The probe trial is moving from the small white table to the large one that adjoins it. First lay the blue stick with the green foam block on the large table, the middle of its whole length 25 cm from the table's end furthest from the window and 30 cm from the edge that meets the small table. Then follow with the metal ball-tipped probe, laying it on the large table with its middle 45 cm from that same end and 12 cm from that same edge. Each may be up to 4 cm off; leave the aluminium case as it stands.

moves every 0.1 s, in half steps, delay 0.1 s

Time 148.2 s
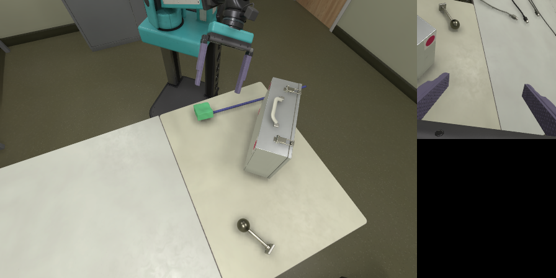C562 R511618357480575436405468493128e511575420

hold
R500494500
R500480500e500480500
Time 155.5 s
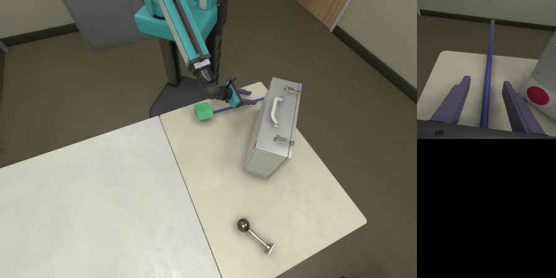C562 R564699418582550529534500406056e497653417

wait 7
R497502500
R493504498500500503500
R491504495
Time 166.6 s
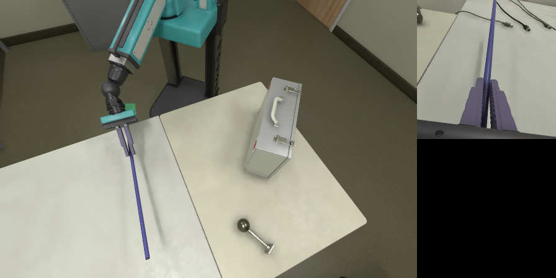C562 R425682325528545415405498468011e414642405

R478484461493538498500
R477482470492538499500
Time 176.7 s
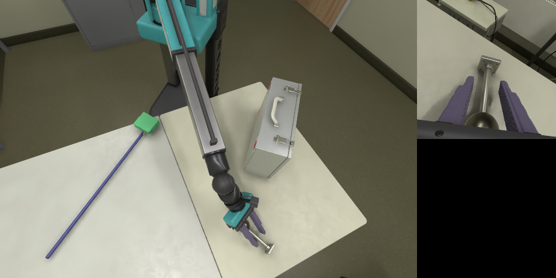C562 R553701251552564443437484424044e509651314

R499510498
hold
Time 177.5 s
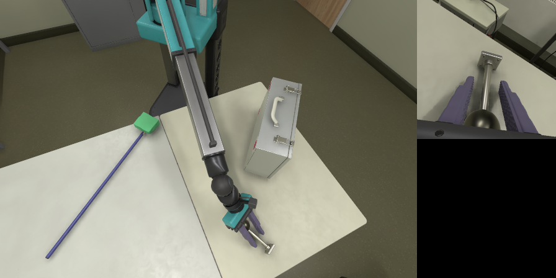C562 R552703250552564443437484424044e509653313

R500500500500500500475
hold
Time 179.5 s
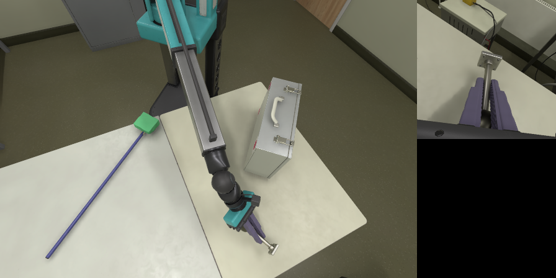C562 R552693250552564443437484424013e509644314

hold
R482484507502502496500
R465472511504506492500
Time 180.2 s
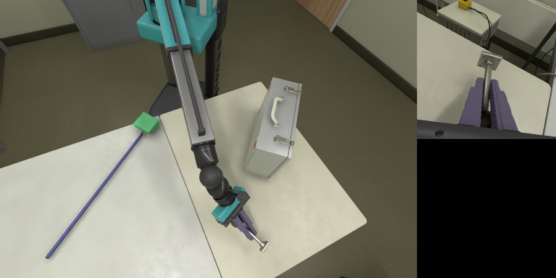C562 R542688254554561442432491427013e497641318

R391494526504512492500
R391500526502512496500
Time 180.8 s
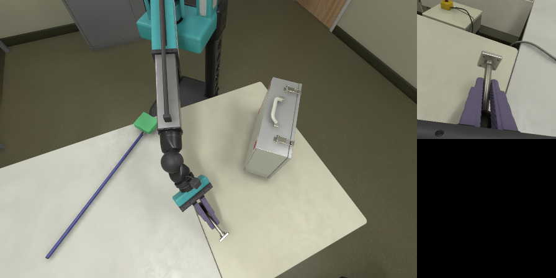C562 R508687262551558436423498437013e470642331

R391498529501512504500
R392504530499512506500
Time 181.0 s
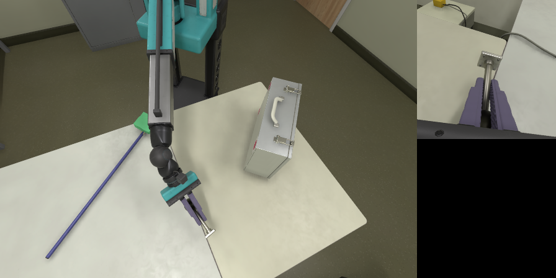C562 R496687265548558434420498440013e461641335

R391514529499512511500
R392524527499510514500
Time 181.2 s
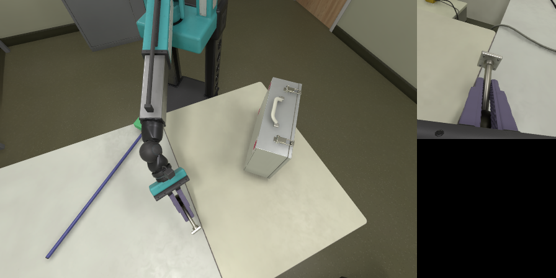C562 R485688268544559432418497443013e454641340

R407530526500508516500
R423536520500508516500
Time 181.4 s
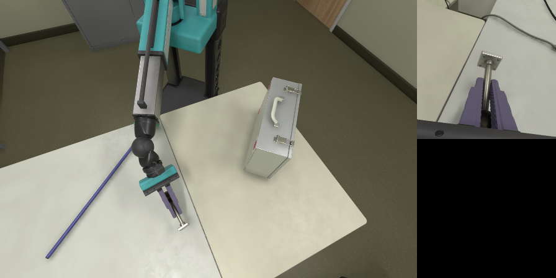C562 R474690271538561430416492447013e447643344

R446536514500506513500
R469534510499502508500
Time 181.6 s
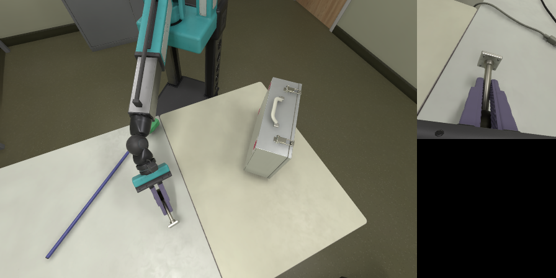C562 R465694273533562429415487449013e443645347

R484526506499502506500
R495522504
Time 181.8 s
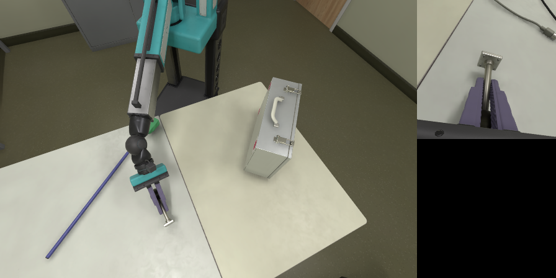C562 R462698274531563429415485450013e442648348

R500514503
R500508500
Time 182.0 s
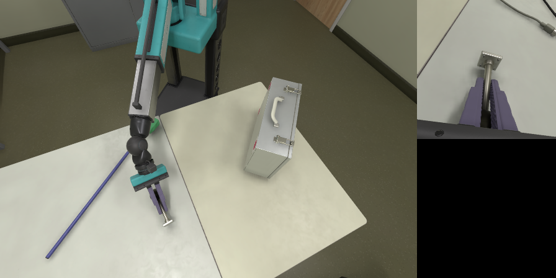C562 R461701274529563428415484451013e442650349

hold
hold
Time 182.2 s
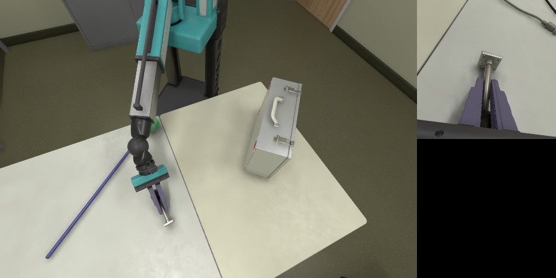C562 R461703274529563428415484451013e442652348

R500496503
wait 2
R500498500500500500532
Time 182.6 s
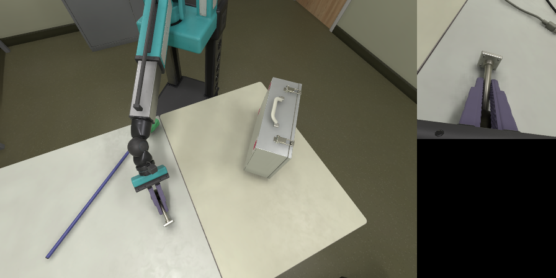C562 R461703274529563428415484451013e442652348

hold
hold
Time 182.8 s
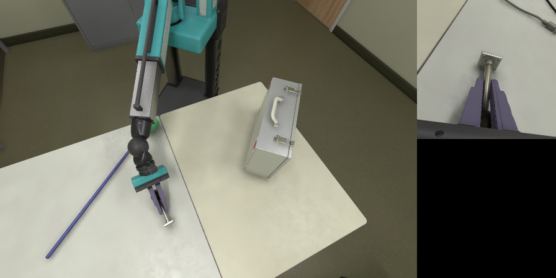C562 R461703274529563428415484451013e442652348

R500496503
hold
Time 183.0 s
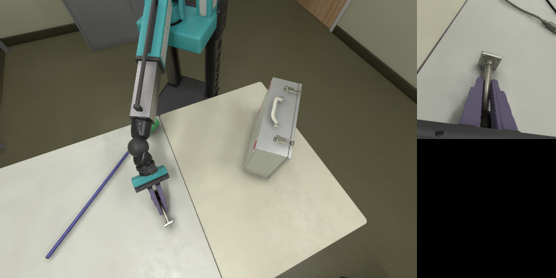C562 R461703274529563428415484451013e442652348

hold
hold
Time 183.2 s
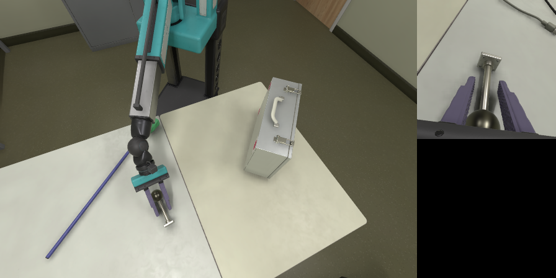C562 R461703274529563428415484451045e442652348

hold
R501492502
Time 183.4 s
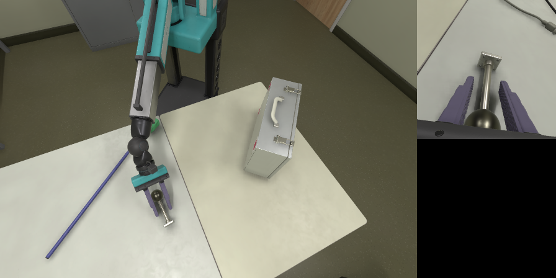C562 R461703274529563428415484451045e442652348

R503474503
R504454505
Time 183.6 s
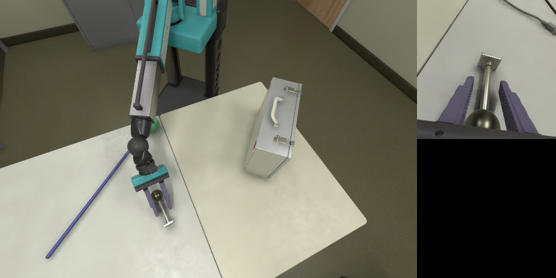C562 R461702274529563428415484451045e442651349

R505436509
R503424516
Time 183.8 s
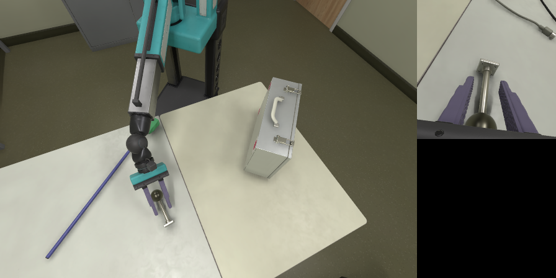C562 R462696275529563428415484451045e442647349

R495414525
R490418529
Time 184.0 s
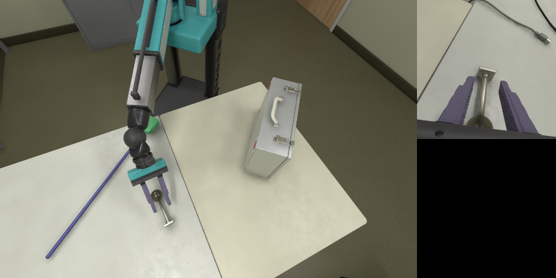C562 R462688277529563428415484451045e443640351

R489426527
R490442522
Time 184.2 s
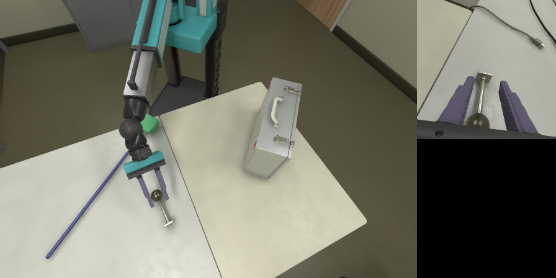C562 R461679280529563428415484451045e442633354

R492456515
R495474509
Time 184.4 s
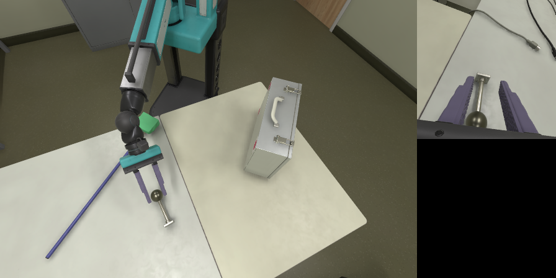C562 R460673283529563428415484451045e441627357

R498488504
hold
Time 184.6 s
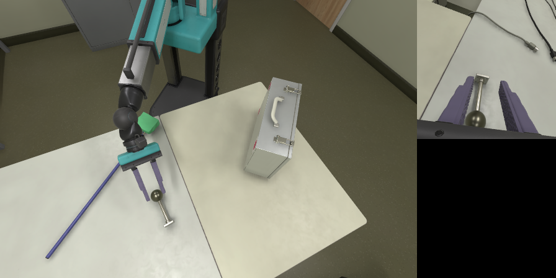C562 R459671283529563428415484451045e441624358

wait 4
R502502499
hold
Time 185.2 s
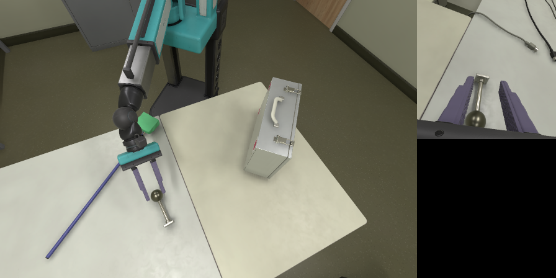C562 R459671283529563428415484451045e440624358

hold
hold
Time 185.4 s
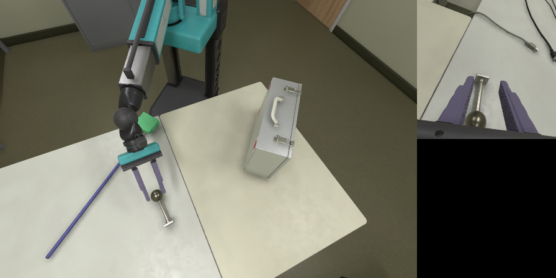C562 R459671283529563428415484451045e441624358

hold
hold
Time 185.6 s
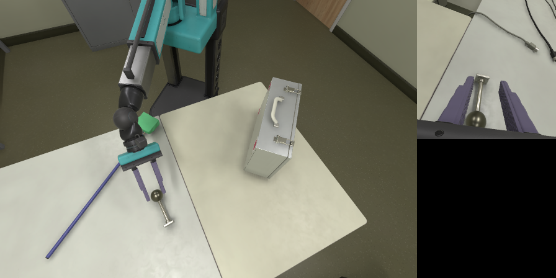C562 R459671283529563428415484451045e441624358

hold
hold
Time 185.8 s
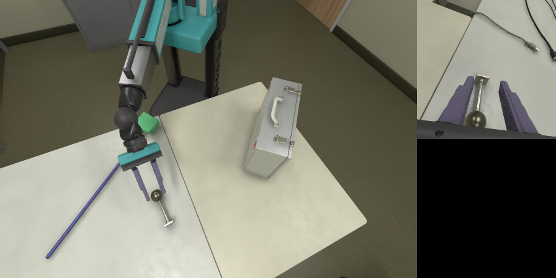C562 R459671283529563428415484451045e441624358

hold
hold
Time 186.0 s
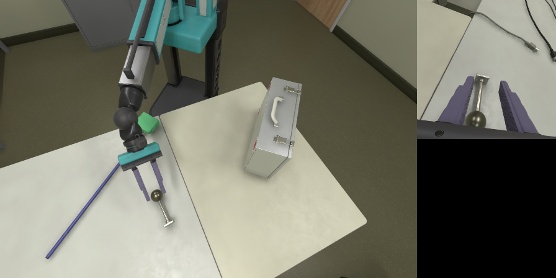C562 R459671283529563428415484451045e441624358

done
